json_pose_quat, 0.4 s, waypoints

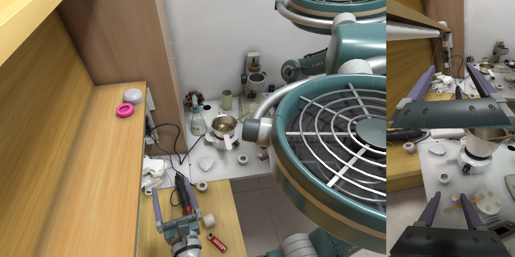R 262 -163 52, 72 3 -69, 4 -100 0, 50. L 480 208 291, 56 -83 0, -83 -56 0, 80. Camera 250 494 852, 30 -64 -70, -94 -31 -12
{"right": {"position": [0.262, -0.163, 0.052], "rotation": [0.008, -0.920, -0.019, -0.390], "gripper": 0.050}, "left": {"position": [0.480, 0.208, 0.291], "rotation": [0.330, 0.626, -0.330, 0.625], "gripper": 0.080}}

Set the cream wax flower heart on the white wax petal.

{"right": {"position": [0.265, -0.183, 0.049], "rotation": [0.078, -0.919, -0.242, -0.302]}}
